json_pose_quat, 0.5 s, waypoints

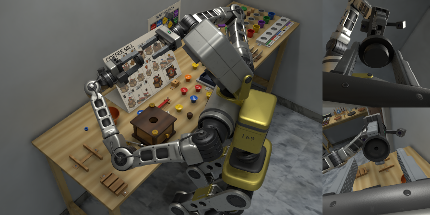R 391 -51 417, 48 84 -26, 87 -50 0, 68. L 420 0 401, -48 -84 26, 13 22 97, 55. Base. Camera -89 894 1140, 30 -65 -70, -91 -41 0
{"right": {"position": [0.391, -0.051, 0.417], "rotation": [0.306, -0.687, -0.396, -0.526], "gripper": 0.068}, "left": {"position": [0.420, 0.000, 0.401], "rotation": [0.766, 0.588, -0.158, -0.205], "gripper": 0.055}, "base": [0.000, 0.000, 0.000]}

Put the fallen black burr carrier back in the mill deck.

{"right": {"position": [0.413, -0.014, 0.405]}, "left": {"gripper": 0.045}}
